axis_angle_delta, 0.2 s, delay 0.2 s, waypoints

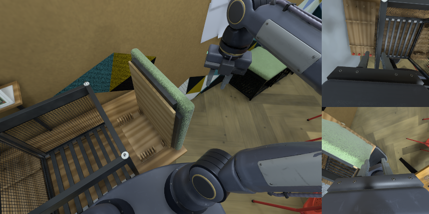R 290 -328 526, 3 0 -100, -64 -77 -2, 36. L 374 476 465, -1 2 -100, 19 -98 -2, 36. Base. Camera 39 -28 880, 53 -22 -82, -38 -92 0

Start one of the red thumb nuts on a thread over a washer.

right position: 0.0 0.1 0.0
left position: -6.4 7.2 -3.3; rotation: -0.04 -0.02 1.00 17.2
base: 0.0 0.0 0.0
